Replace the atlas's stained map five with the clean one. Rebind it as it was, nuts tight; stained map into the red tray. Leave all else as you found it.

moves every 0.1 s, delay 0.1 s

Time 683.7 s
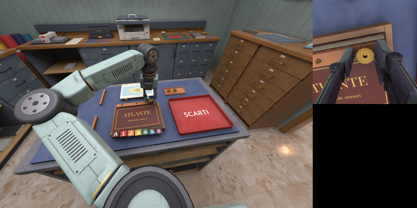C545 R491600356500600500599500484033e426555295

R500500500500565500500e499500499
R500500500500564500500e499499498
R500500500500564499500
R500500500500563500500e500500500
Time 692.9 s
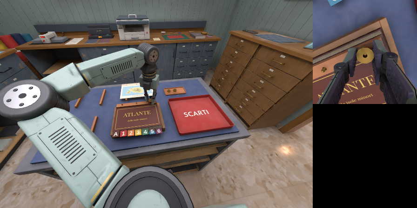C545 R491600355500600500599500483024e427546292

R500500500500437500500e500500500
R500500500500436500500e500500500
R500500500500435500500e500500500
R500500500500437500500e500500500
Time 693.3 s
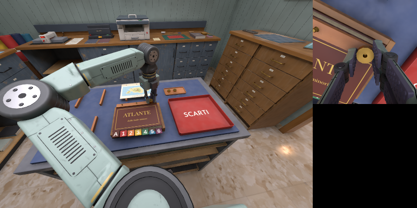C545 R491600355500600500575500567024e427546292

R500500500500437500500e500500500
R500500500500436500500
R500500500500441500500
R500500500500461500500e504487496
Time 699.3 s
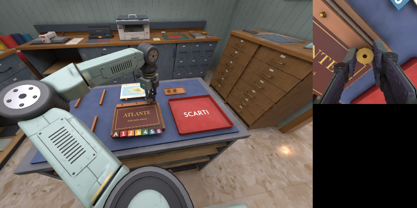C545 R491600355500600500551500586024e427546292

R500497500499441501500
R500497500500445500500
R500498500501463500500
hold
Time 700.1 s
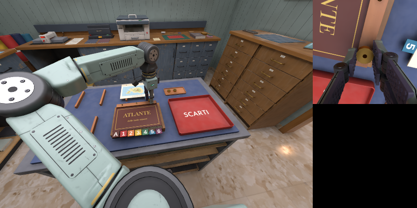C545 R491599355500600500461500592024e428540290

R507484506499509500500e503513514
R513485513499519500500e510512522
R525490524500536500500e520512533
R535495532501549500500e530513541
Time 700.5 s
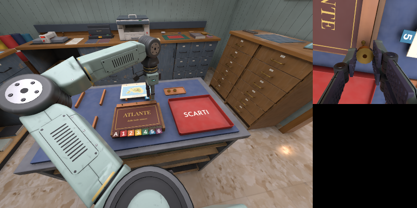C545 R494593358501600499473501596024e430544295

R542499538500555500500e539509543
R545501542500557500500e546507543
R545501542501557500500e548509539
R545501542502557499500
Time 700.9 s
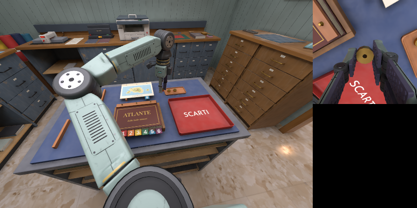C545 R509592372500600498544502590024e445548312

R545500542502556499500
R546500542501557499500
R546501542501558500500
R544504542502558500500
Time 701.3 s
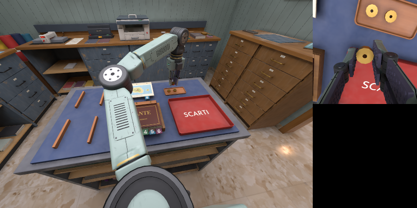C545 R528592389500600498595500530024e469552326

R537514535502556499500
R530526528502557499500
R518538518502557499500
R508544510501558500500
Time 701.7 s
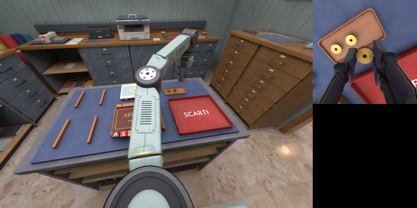C545 R544597403500600499588499452024e494557331

R501542503501557500500
R499536501500553499500
R500526500500534499500
R500515500500513499500
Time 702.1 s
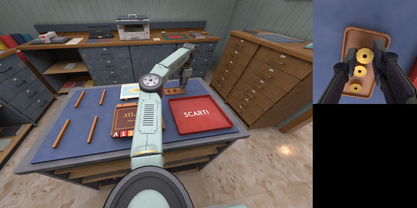C545 R546614406500600500526500404024e494566333

R500506500
hold
hold
R500500500500500500512
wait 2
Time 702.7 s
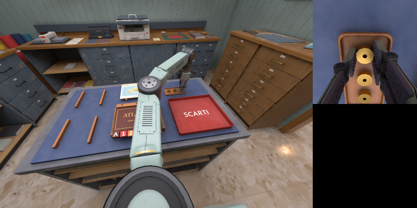C545 R546618406500600500515500401024e493568333

hold
hold
hold
hold
hold
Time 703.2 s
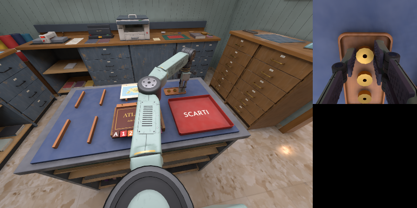C545 R546618406500600500515500401032e492568333

R500499500500500500503
R500491500
R500481500
R498472499
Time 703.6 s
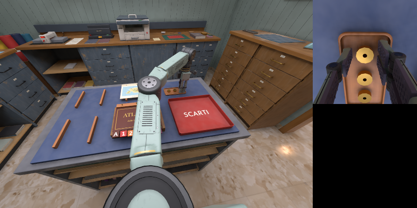C545 R546617406500600500515500401040e493567333

R496468497
R492468494
R488469491
R480472486
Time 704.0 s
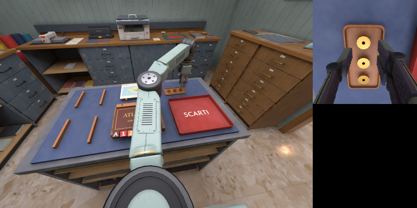C545 R544605404500600500515500401040e492561332

R472476481
R463484475
R459491470
R455497468
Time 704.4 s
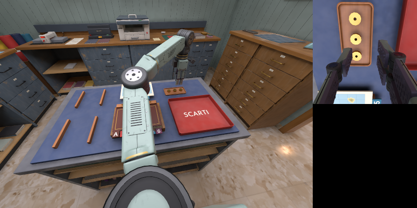C545 R534595397500600501515501401040e477556329

R455500468e446491476
R455501468
R455500467
R455500468
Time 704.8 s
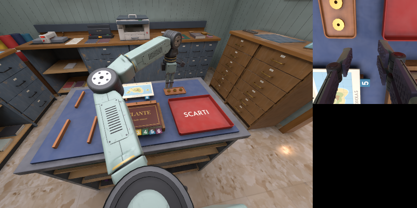C545 R515594384500600501515501401040e454553320

R455501469
R455501468
R455501467
R456500468
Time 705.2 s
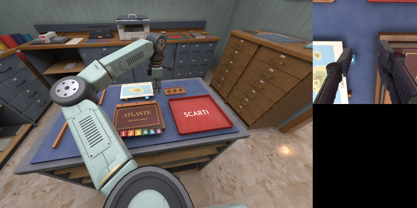C545 R497594371500600501515501401040e436553306

R456501469e468496458
R460502471e474489457
R464503474
R474506481
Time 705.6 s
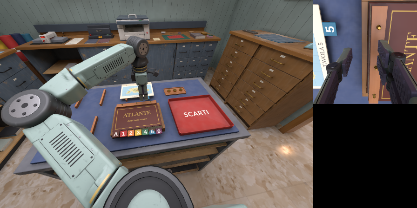C545 R479595358500600501515501401040e423552290

R483509489
R492507495
hold
hold
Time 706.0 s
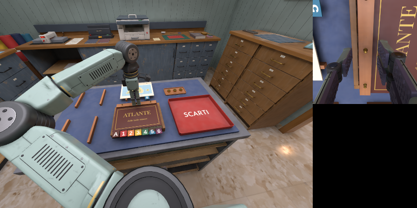C545 R471597353500600500515500401040e418554282

hold
R500506500
R500512500
R500515499
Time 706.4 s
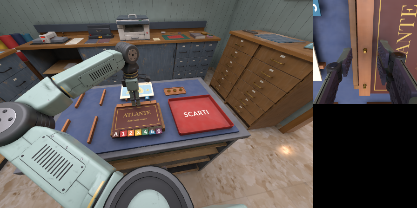C545 R471599353500600500515500401040e418554282

R500512500
R500507500
hold
hold
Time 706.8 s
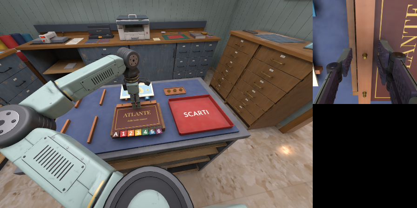C545 R471603352500600500515500401040e417556282

R500499500500500500475
hold
hold
hold
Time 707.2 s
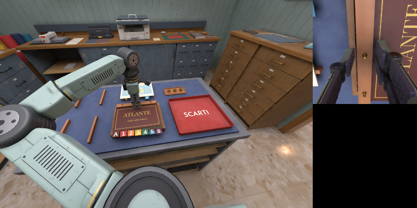C545 R471603352500600500515500401029e417556282

hold
hold
hold
hold
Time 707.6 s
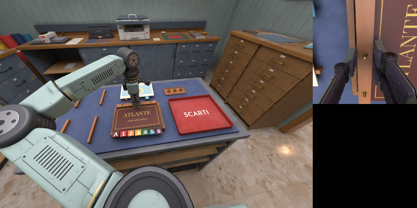C545 R471603352500600500515500401023e417556282

hold
hold
R500493500
R500486500
R500482500
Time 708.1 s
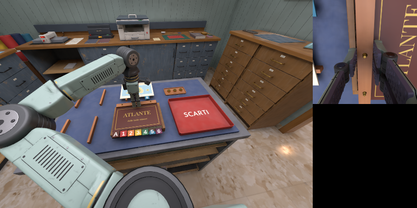C545 R471601352500600500515500401023e417556281

R498482500
R492483502
R482485504
R468490507
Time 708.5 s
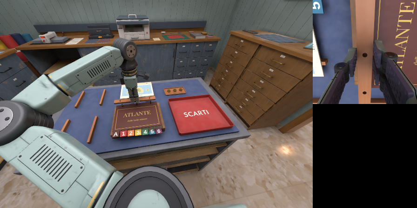C545 R469594353500600500515500401023e418552281

R457495509
R448499511
R445500512
R445500512e499491490
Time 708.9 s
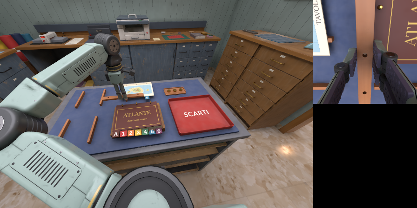C545 R451592357501600500515499401023e416553277

R444500512e501488492
R442499513
R444501513
R444501513
